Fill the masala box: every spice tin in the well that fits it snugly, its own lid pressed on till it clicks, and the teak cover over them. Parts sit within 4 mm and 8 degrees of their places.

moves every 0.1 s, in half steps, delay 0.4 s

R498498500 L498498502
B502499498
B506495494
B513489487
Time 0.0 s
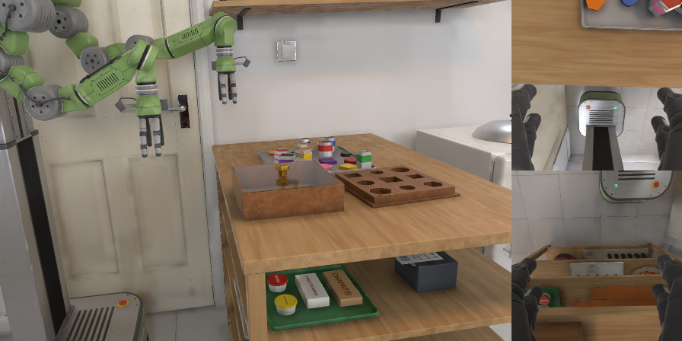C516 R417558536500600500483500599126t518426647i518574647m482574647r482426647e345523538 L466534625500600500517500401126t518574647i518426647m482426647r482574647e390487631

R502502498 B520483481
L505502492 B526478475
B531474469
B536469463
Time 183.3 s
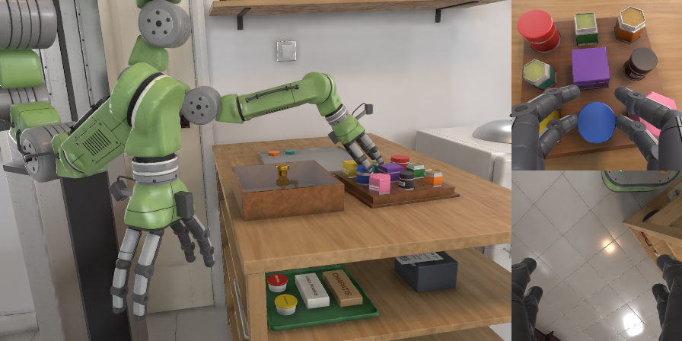C516 R461573376500600500548500588126t518426647i518574647m482574647r482426647e405535423 L570571518558582504508500400037t518526646i518474647m482472647r482529647e457528521

L497504501500534500500t500502500i500498500m500518495r500480494
L497500501498518499500
L497500501500498500500t500502500i500498500
L497502501500492500500t500507500i500493500m500511496r500486495
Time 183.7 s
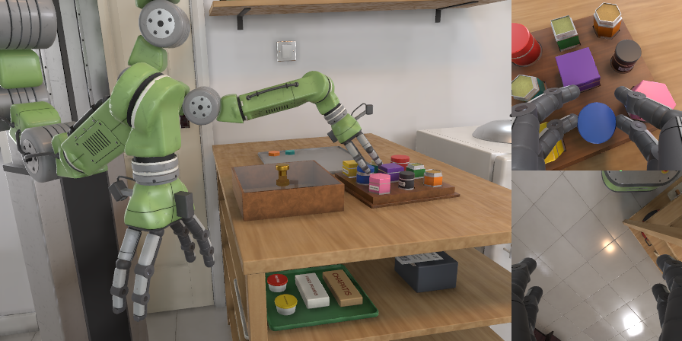C516 R461573376500600500548500588126t518426647i518574647m482574647r482426647e405535423 L570572517557582491484500401037t518526646i518474647m482472647r482529647e457528523

Lt500510500i500490500m500506497r500491496
L499500502m500505497r500493496
Lm500504498r500494498
Lm500502499r500496499
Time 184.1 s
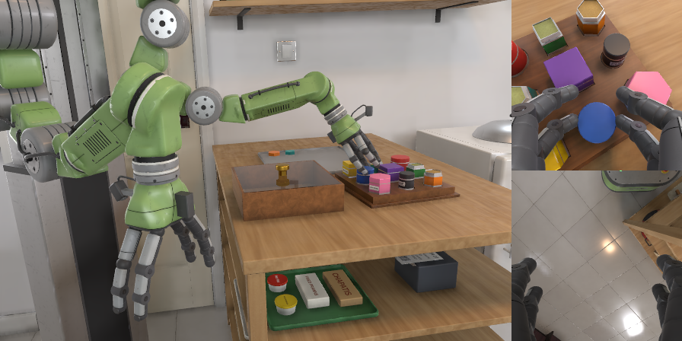C516 R461573376500600500548500588126t518426647i518574647m482574647r482426647e405535423 L569572517555582483471500404041t518528646i518472647m482472647r482529647e458528524

Lm500501500r500497500
Lm500499500r500499500
Lm500498501r500500499
L497490501m500496501r500501500
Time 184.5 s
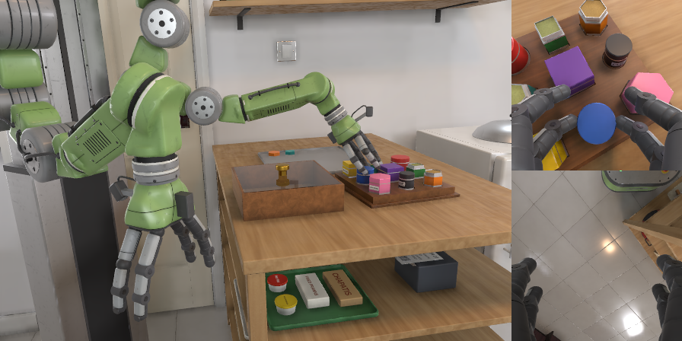C516 R461573376500600500548500588126t518426647i518574647m482574647r482426647e405535423 L570573517555582484473500404059t518538646i518463647m482471645r482530645e458528523

L497478501t500498501i500502500m500502501r500498501
L497472501t500493501i500507500m500507501r500501502
L497476501t500488500i500512500m500511500r500502501
L500484500t500487499i500512499m500510500
Lt500488500i500513500m500505500
Lt500495500i500505500m500503500
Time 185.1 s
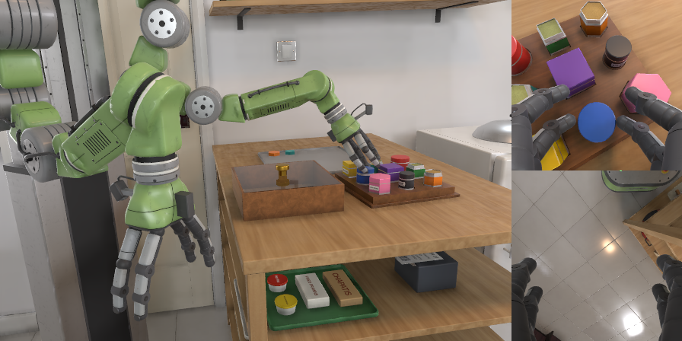C516 R461573376500600500548500588126t518426647i518574647m482574647r482426647e405535423 L569571517556582484473500404059t518538646i518462647m482468646r482531645e458528524

Lt500496500i500505500
L497498501t500493498i500510497m500511497r500488498
Lt500499500i500501500m500500501r500499500
Li500500501m500499500r500496500
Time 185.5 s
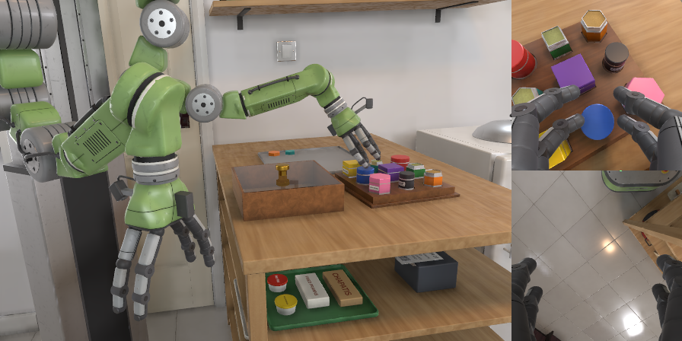C516 R461573376500600500548500588126t518426647i518574647m482574647r482426647e405535423 L570567517556582484473500404032t518523646i518475647m482479646r482533647e458527524

Lt500502501i500497501m500496501r500497501
hold
L497500501r500496500
Lr500495500
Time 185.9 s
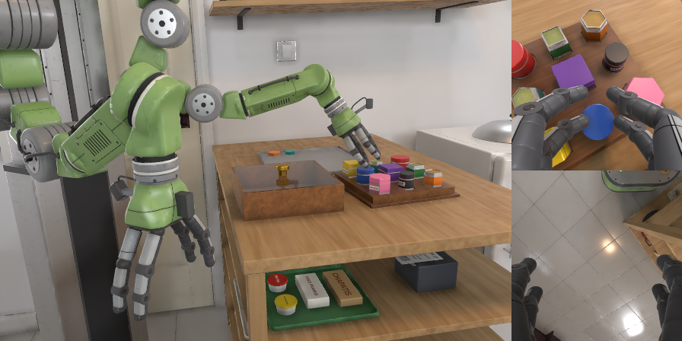C516 R461573376500600500548500588126t518426647i518574647m482574647r482426647e405535423 L570567517555582484473500404019t518517646i518483646m482484645r482528646e458527524

Lr500495500
L496506498
L496516498
L496524500
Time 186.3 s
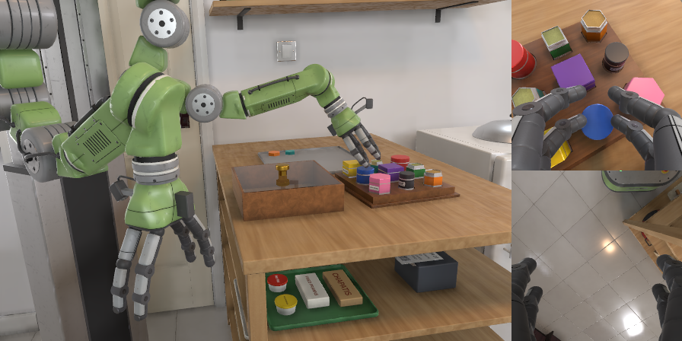C516 R461573376500600500548500588126t518426647i518574647m482574647r482426647e405535423 L570568517555582484473500404023t518519647i518481646m482481646r482525647e458527524

L495526502
L495534502
L495544502m500500501
L495546502
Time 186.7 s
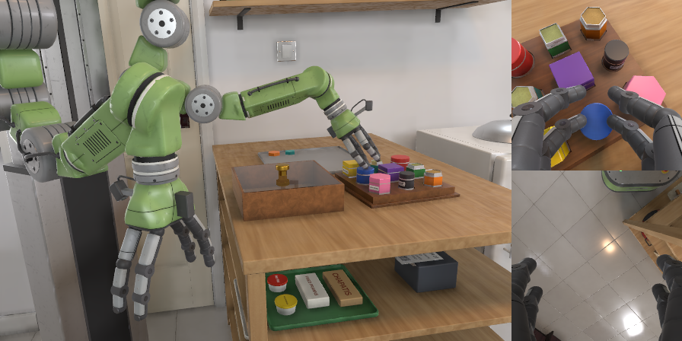C516 R461573376500600500548500588126t518426647i518574647m482574647r482426647e405535423 L569569517556582484473500404023t518519647i518480646m482481646r482520646e458527523

hold
Lm500500502r500500502
hold
hold
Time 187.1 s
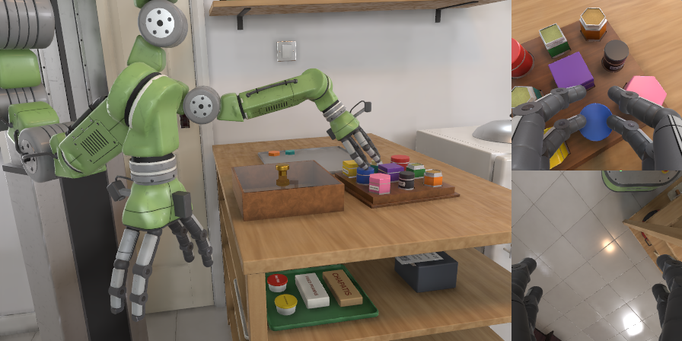C516 R461573376500600500548500588126t518426647i518574647m482574647r482426647e405535423 L569570517557580484473500404023t518519647i518480646m482480646r482520646e458528523

L496528503m500500502
L497506501t500502500i500498500m500498502r500501502
L499492502t500507500i500493500m500492502r500508502
L499482502t500510500i500490500m500486501r500514501
L502478519500496500500m500486500
L507486541500492500500m500495499r500506499
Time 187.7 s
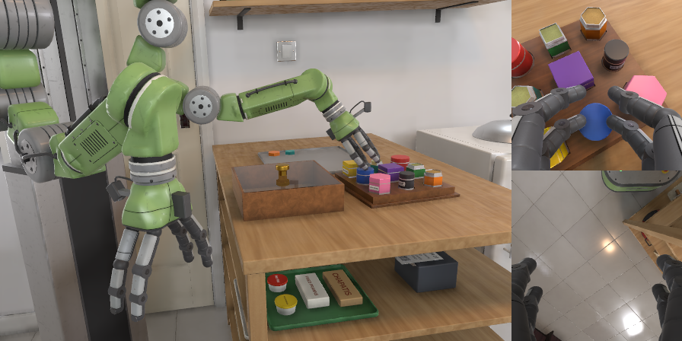C516 R461573376500600500548500588126t518426647i518574647m482574647r482426647e405535423 L569570517557581484473500404023t518519647i518480646m482480646r482519646e458528523

L516494568501486498500m500500499r500500499
L526498588501482498500m500502499
L526500602500478500500
L518500609500476500500
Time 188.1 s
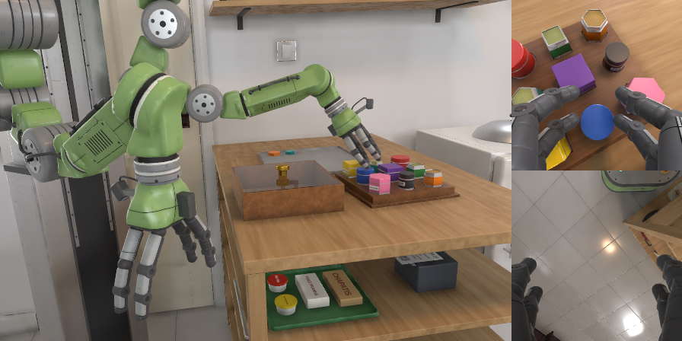C516 R462573376499600500548500588126t518426647i518574647m482574647r482426647e405535423 L570567518555582485474500403040t518528647i518472647m482469648r482530648e458526524

L492498607500476500500
L463498602501476498500
L435496588503476499500
L416498572502478501500
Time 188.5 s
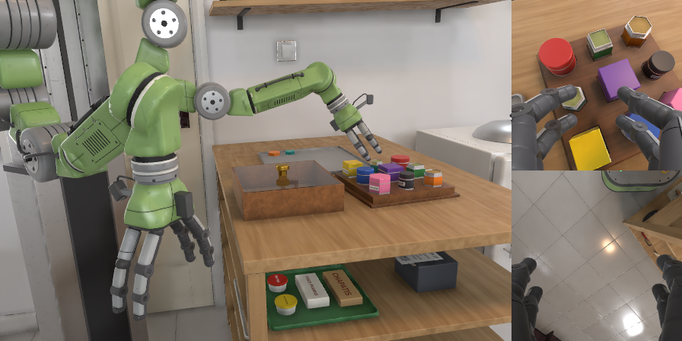C516 R461573376500600500548500588126t518426647i518574647m482574647r482426647e405535423 L575567536557582492486500401043t518529647i518470647m482469647r482531647e464525527

L407498559502482501500
L401500552500484500500
L397500548500484500500
L398502546500484500500
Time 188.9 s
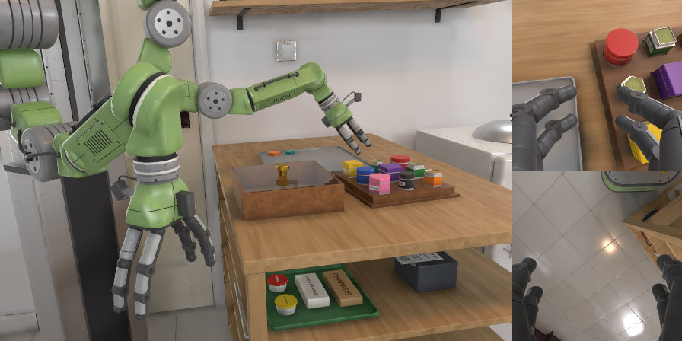C516 R461573376500600500548500588126t518426647i518574647m482574647r482426647e405535423 L569567558558582502504500400043t518529647i518470647m482470646r482530647e460526531

L414522540502486501500
L437552534502488501500
L461562525
L480554517499496502500
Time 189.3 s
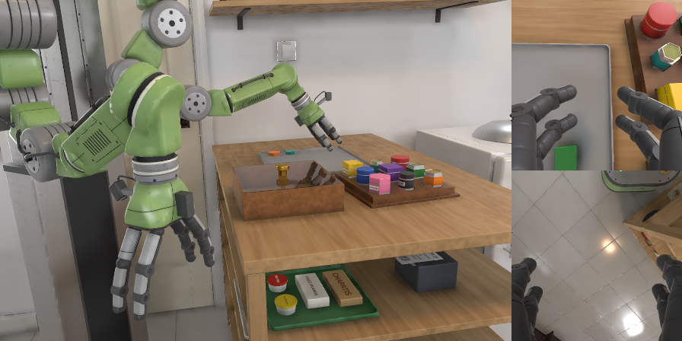C516 R461573376500600500548500588126t518426647i518574647m482574647r482426647e405535423 L548567570557582509516499401043t518529647i518470647m482470646r482530647e446526527

L494534508
hold
hold
hold
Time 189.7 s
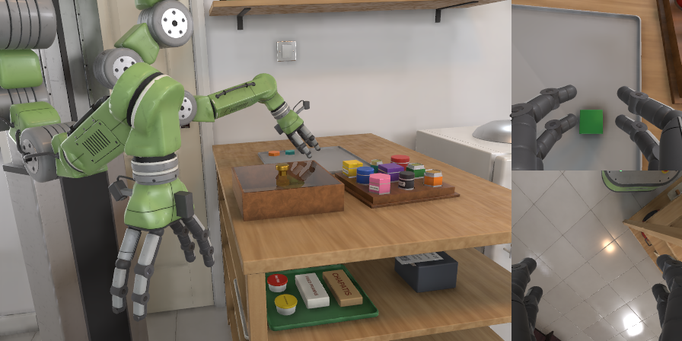C516 R461573376500600500548500588126t518426647i518574647m482574647r482426647e405535423 L534575578556581514524500403043t518529647i518470647m482470646r482530647e438529523

L498512499
L500526500
L500530500
L497524501
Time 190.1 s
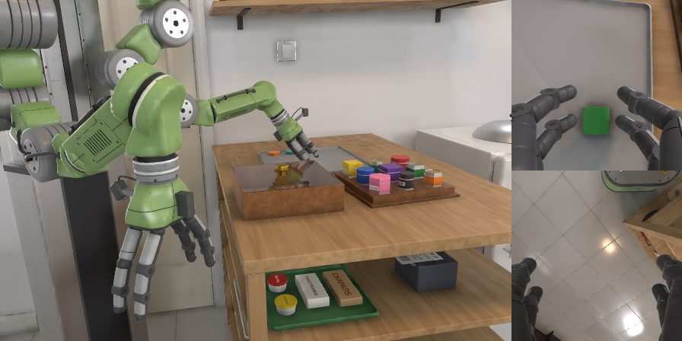C516 R461573376500600500548500588126t518426647i518574647m482574647r482426647e405535423 L534580579556582514525500403043t518529647i518470647m482470646r482530647e438530523

L497512501501502498500
Re500498500 Le498518499
hold
Lt500497500i500503500m500502500r500497500
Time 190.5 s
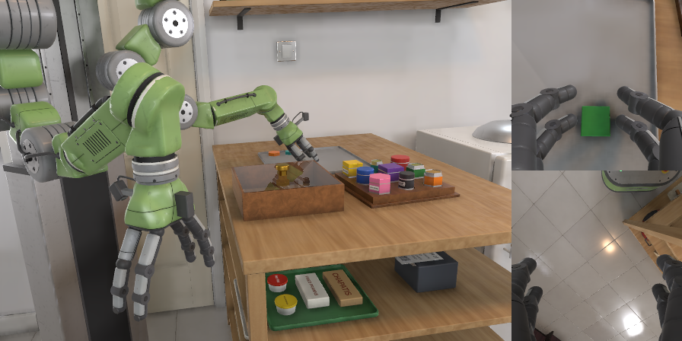C516 R461573376500600500548500588126t518426647i518574647m482574647r482426647e405535423 L534584579555582514525500403043t518529647i518470647m482470646r482530647e438531523

Lt500495500i500505500m500505500r500495500
Lt500495500
Lt500495500i500505500m500504500r500495500
Li500504500m500504500r500495500
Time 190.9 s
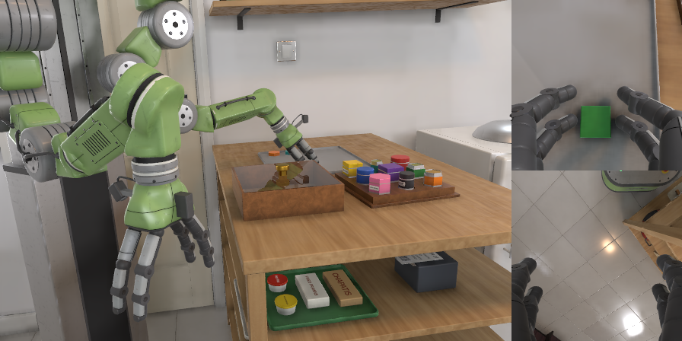C516 R461573376500600500548500588126t518426647i518574647m482574647r482426647e405534423 L534585579556581514524500403043t518529647i518470647m482470646r482530647e438534523

Lm500504500r500495500
Lt500498499i500503499r500497499
Lt500493497i500509497m500509497r500490497
L497500501t500501500i500500501m500502500r500496500
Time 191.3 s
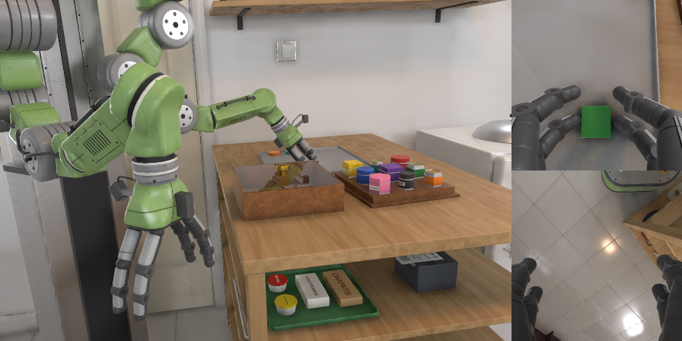C516 R461573376500600500548500588126t518426647i518574647m482574647r482426647e405534423 L534585579556581514524500403033t518524647i518475646m482474646r482528647e438534523

L497480501t500502501i500498501r500496500
Re500498500 L500452500m500502501r500495501e502494501
L506420496r500495500
L518406491m500504499
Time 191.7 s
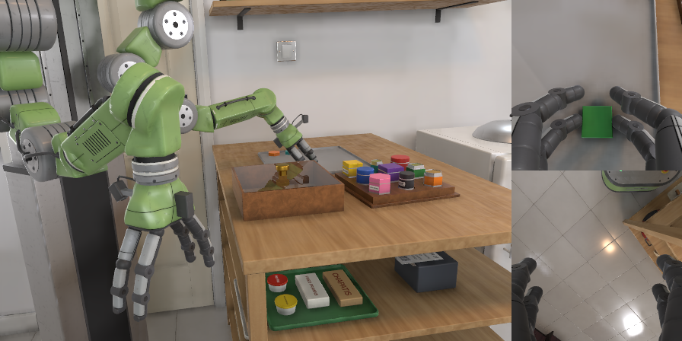C516 R461573376500600500548500588126t518426647i518574647m482574647r482426647e405534423 L534585579556581514524500403024t518520646i518480645m482476646r482525646e438534523

L551428478m500505499r500495499
L581462466m500506499
L601484458r500494498
L604494455t500502500i500498500m500504498r500496498
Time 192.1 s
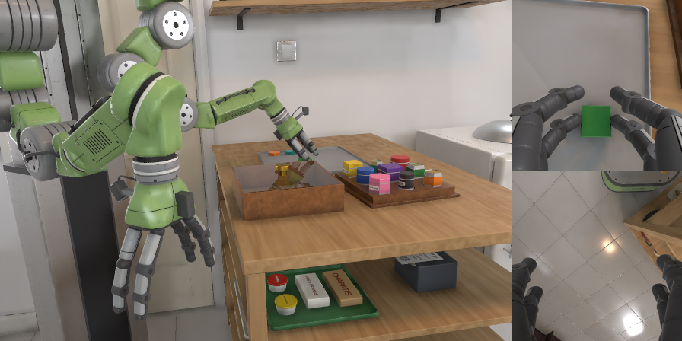C516 R461573376500600500548500588126t518426647i518574647m482574647r482426647e405534423 L534579579556582514524500403027t518522646i518479646m482475647r482524647e438532523

L603498452500500500500
L601498452m500505498
L599498448
L596498444
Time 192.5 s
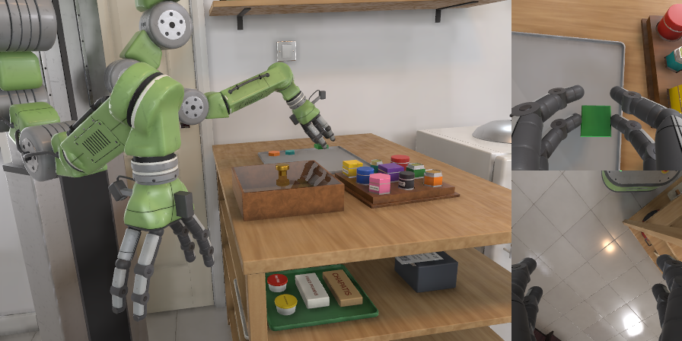C516 R461573376500600500548500588126t518426647i518574647m482574647r482426647e405534423 L550566572556582514524500403027t518522646i518478646m482475648r482524647e448528528

L591498436
L586498428
L579498420
L569498413m500506499
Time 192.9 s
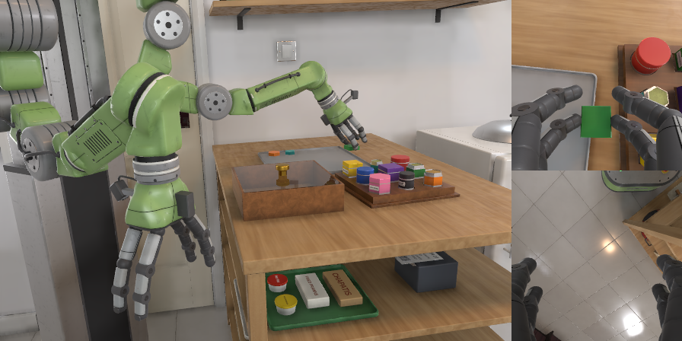C516 R461573376500600500548500588126t518426647i518574647m482574647r482426647e405534423 L572566561555582514524500403031t518524647i518476647m482475647r482524647e464526531

L564502413r500495499
L562506419
L549508440
L534510463m500506498
